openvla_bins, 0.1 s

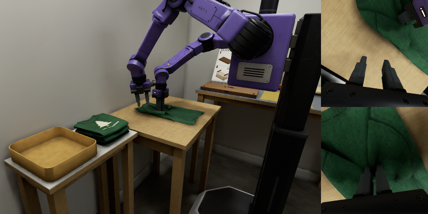R -3 9 1177, -3 94 34, 68 -23 70, 12. L -88 -20 1015, 10 84 54, 100 -9 -4, 36. Base. Camera 1149, 4 -94 -34

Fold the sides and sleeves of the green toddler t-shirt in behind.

128 128 128 128 128 128 25 128 128 128 128 128 128 97 128 128 128
